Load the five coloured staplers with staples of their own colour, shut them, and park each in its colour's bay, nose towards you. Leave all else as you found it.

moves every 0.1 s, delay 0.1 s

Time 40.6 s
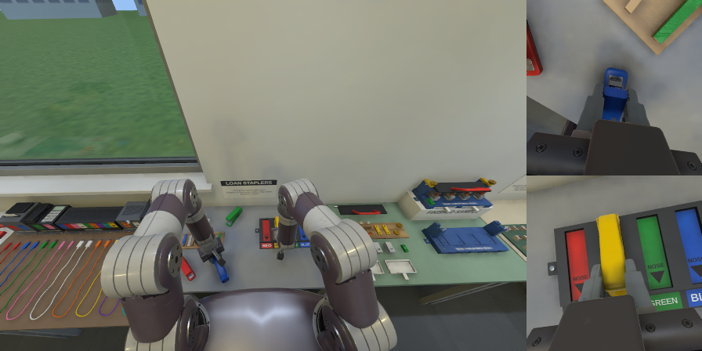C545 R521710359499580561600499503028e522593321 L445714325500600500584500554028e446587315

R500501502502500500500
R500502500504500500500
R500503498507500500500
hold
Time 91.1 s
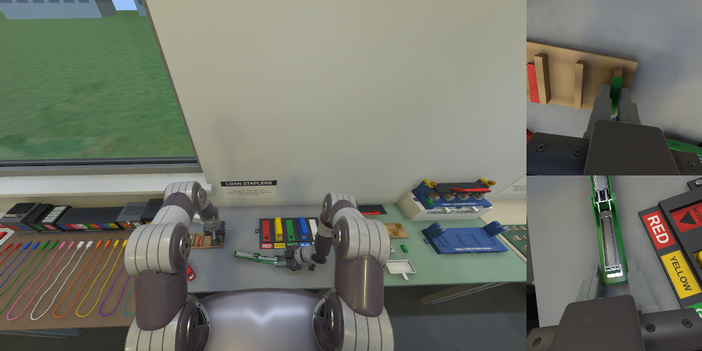C545 R514722325428568510514500599033e557613326 L443720352500600500600500504012e445598324

L500495499
L500490499
L501484499
L506472497501504500500
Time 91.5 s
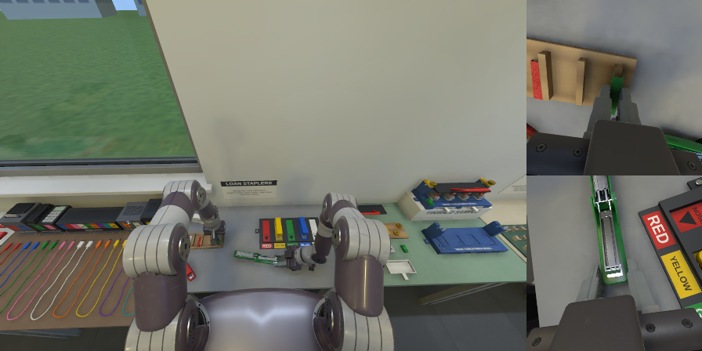C545 R514722325428568510514500599033e557613326 L443717352500600500600500504012e445596323

L515465494501511500500
L534472486502525500500
L552486479502539500500
L559496476502547499500
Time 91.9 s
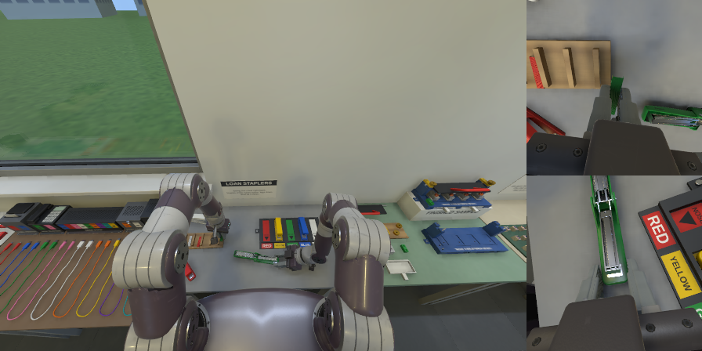C545 R514722325428568510514500599033e557613326 L453706348500600502598500479012e450585319

L558499477503550498500
L556500478503551497500
L556500477502551497500
L558499476501551496500
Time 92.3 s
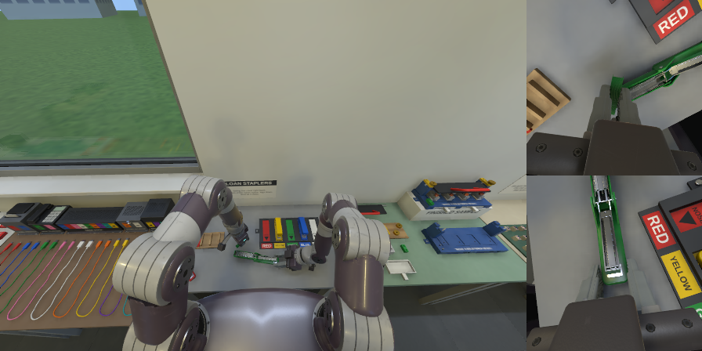C545 R514722325428568510514500599033e557613326 L476705339505600505561501420012e465582313

L559500475501550496500
L556505476500544496500
L549511479499536496500
L531517486499521497500
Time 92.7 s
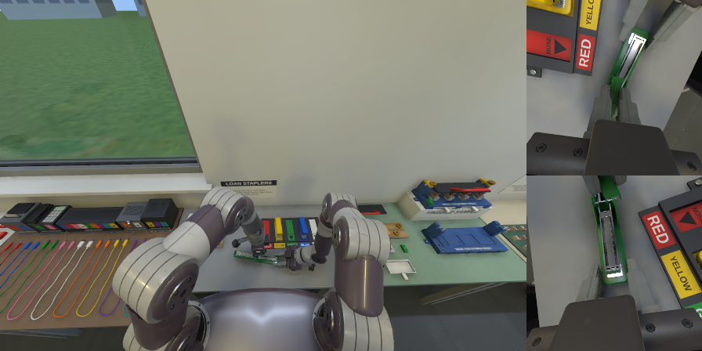C545 R514722325428568510514500599033e557613326 L499707330511599500499500400012e477585305

L513520494500509498500
L502514498
hold
hold
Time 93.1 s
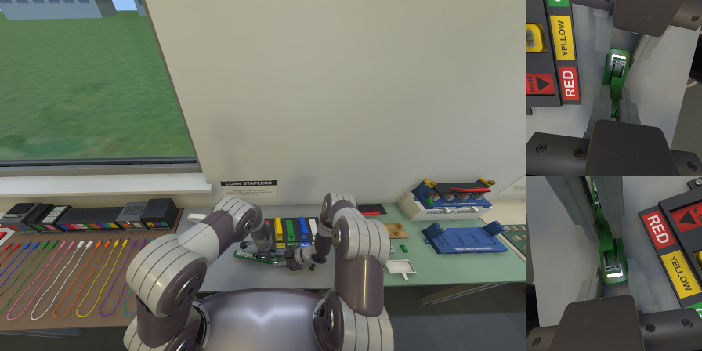C545 R514722325428568510514500599033e557613326 L505713327512599498486500401012e482592304

hold
hold
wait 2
L501503498493501501500
L502506498486501502500
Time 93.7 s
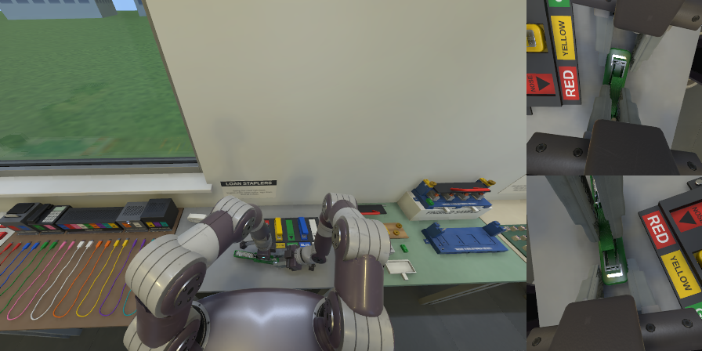C545 R514722325428568510514500599033e557613326 L505713327513599498486500401012e482592304

L502507499482502502500
L501505500483502502500
L500504499490501501500
hold
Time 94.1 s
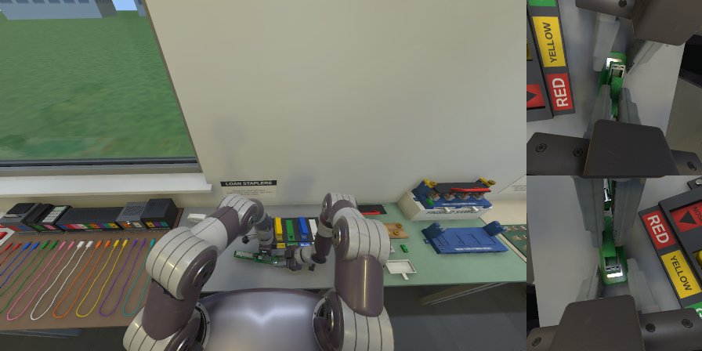C545 R514722325428568510514501599033e557613326 L506716327509597476484477404012e483599312

L500501499
L500501501
L500501502
L500501502503500500500
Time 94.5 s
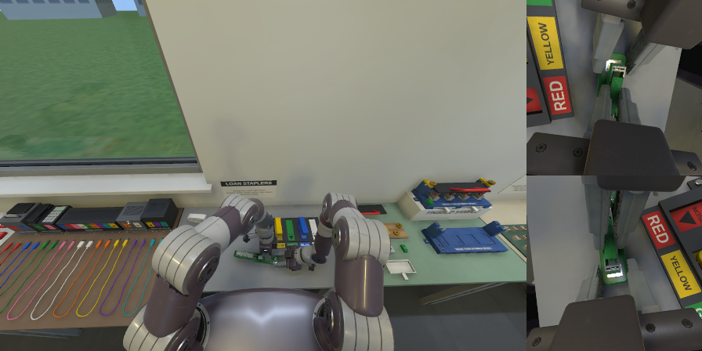C545 R514722325428568510514500599033e557613326 L506717327509596473484475405012e483601313

L500501501509499499500
L500501501514498498500
L500500500516498497500
L499500500516498498500
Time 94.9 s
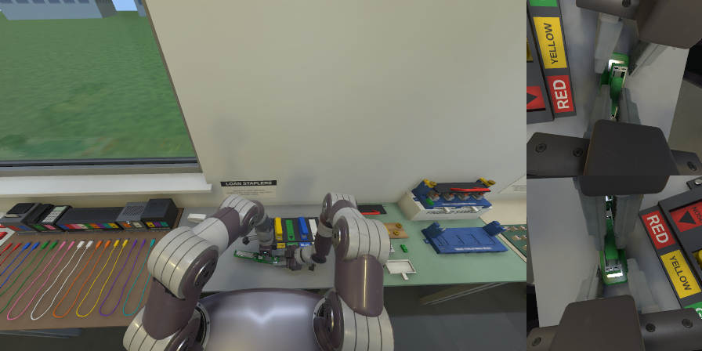C545 R514722325428568510515500599033e557613326 L506717327510598483484485402012e483599310

L499500500511498499500
hold
hold
hold
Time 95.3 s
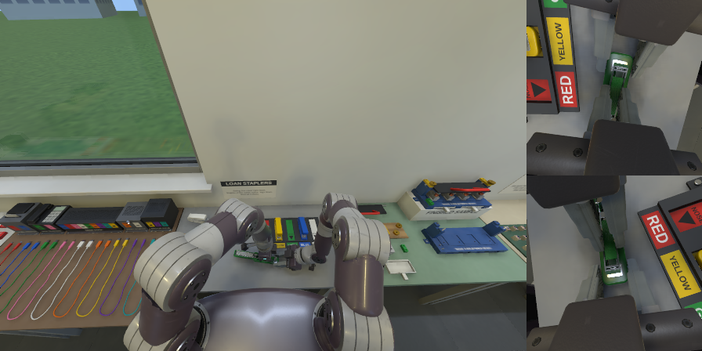C545 R514722325428568511515500599033e557613326 L506717327513599499486500401012e483596305

hold
L500500499
L499500499500500500509
hold
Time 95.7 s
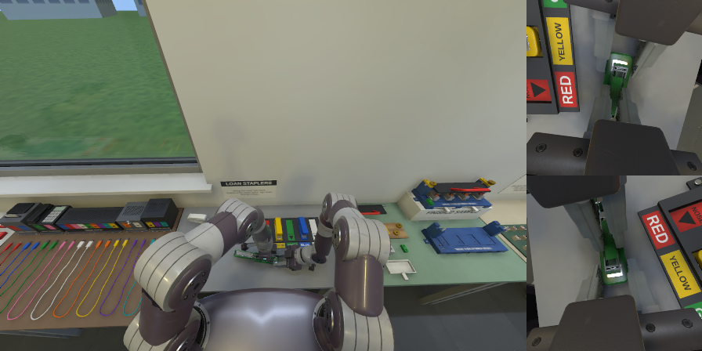C545 R514722325428568510515500599033e557613326 L506717327513599498486500401015e483596305

L500500498
hold
hold
hold
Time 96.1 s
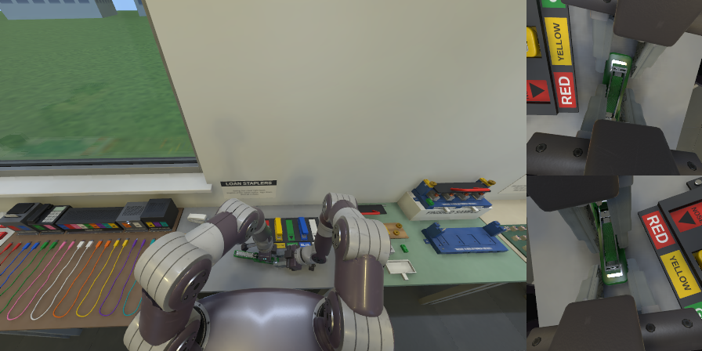C545 R514722325428568511514500599033e557613326 L506718327513599498486500401021e483596305

L499497500
L498489500
L497481499
L497485499
L498494499
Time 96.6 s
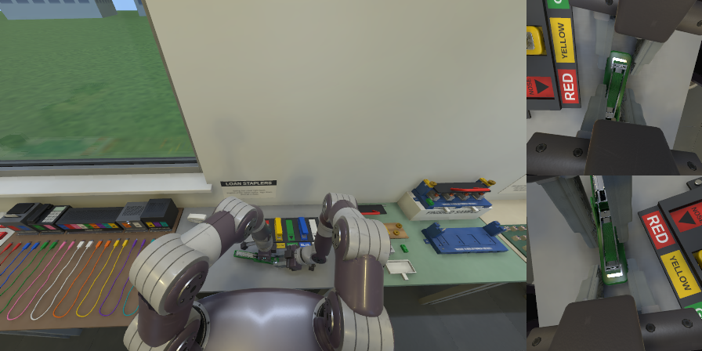C545 R514722325428568510514500599033e557613326 L505714327513599498486500401021e482592304

hold
hold
L486495501500500501526
L471491503500500502500
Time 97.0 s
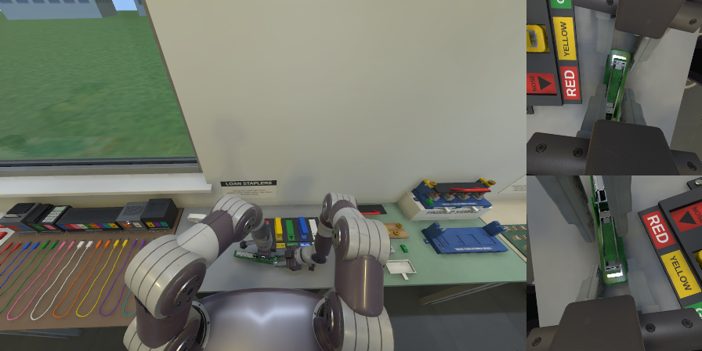C545 R514722325428568510514500599033e557613326 L505712327512599498486500401021e482591304

L455493505501500504500
L444497507501500506500
L439500507501500507500
L440504507501500507500
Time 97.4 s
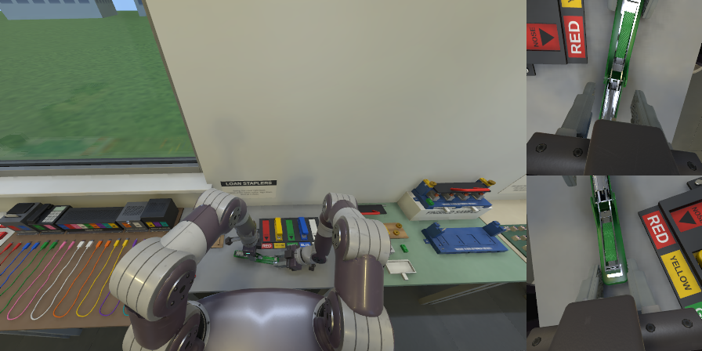C545 R514722325428568510514500599033e557613326 L486710330507600499486500401047e473587306

L452515505501500506500
L467526503501500504500
L483528501
L494523500
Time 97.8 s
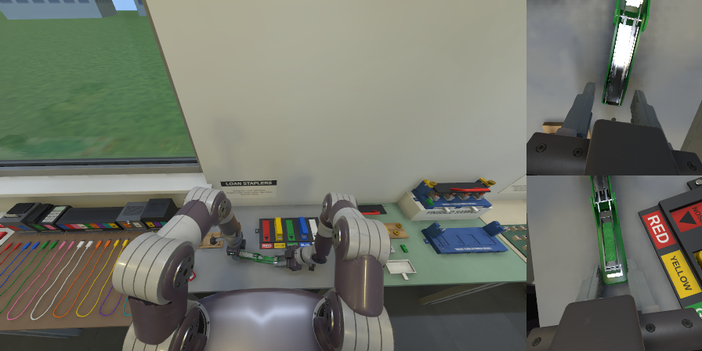C545 R514722325428568510514500599033e557613326 L468717332501600500486500401047e464591312

L499512499
L499504499500500501479
hold
L500499500
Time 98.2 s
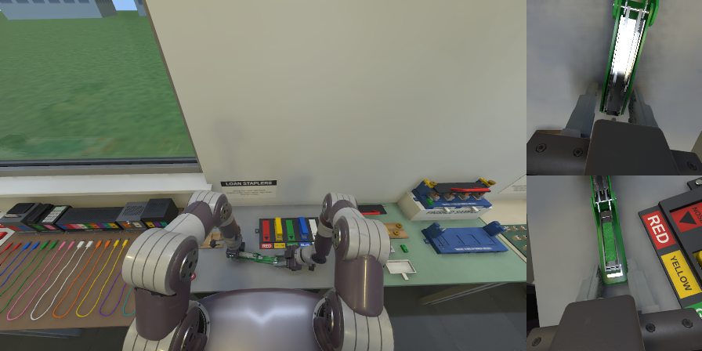C545 R514722325428568510514500599033e557613326 L468722332500600499486499401029e464597314

hold
hold
hold
L499494499
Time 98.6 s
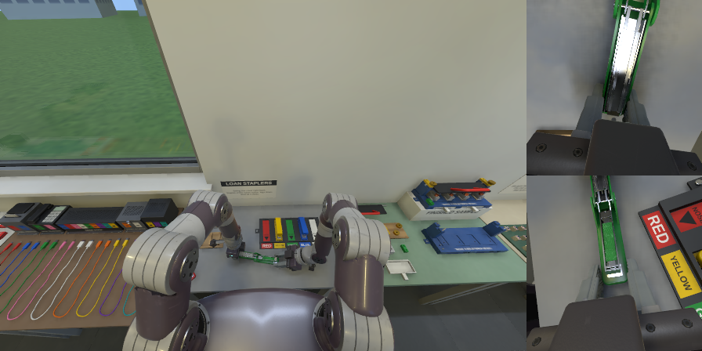C545 R514722325428568510514500599033e557613326 L468722332500600499486499401028e464597314

L498488499
L498480499
L500474499e498479488
L506469498500500500497
